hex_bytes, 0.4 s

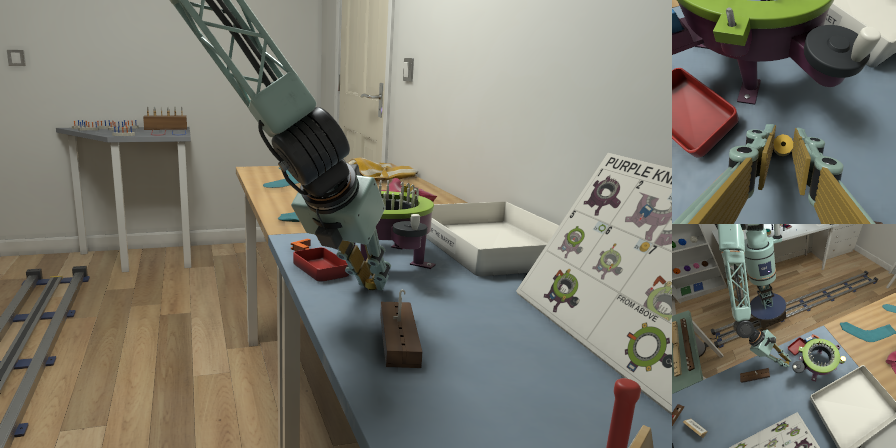R 74 386 1003, 32 78 54, 86 0 -51, 24. Camera 1177, 1 28 96, 100 -2 0

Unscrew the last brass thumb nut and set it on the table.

7FF8017FF800800800CE1
